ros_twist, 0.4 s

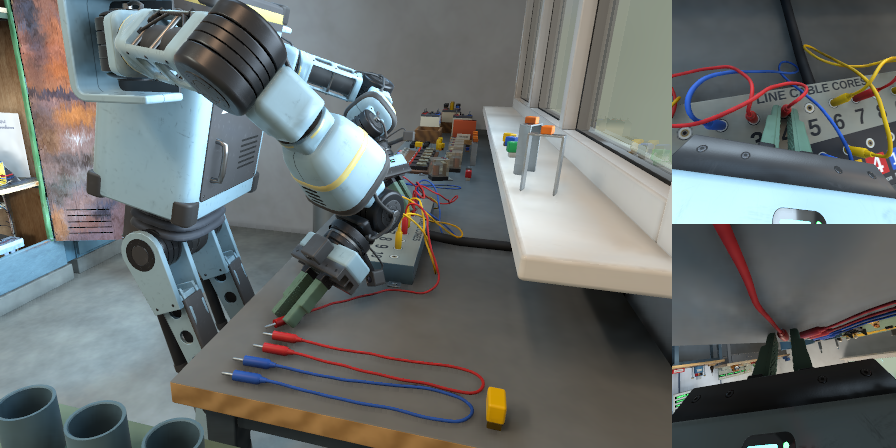R 341 -394 15, -45 -64 -62, 82 -58 0, 19. L 456 68 56, 59 -27 -76, -40 -92 1, 11. Base. Camera 559 -945 347, -25 92 -32, 96 26 2

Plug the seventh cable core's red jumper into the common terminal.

right_twist: {linear: {x: 0.001, y: 0.001, z: 0.005}, angular: {x: -0.01, y: -0.01, z: 0.00}}
right_gripper: {position: 0.000}
left_twist: {linear: {x: 0.000, y: 0.000, z: 0.000}, angular: {x: 0.00, y: -0.01, z: 0.01}}
left_gripper: {position: 0.000}
cmd_vel: {linear: {x: 0.000, y: 0.000}, angular: {z: 0.000}}
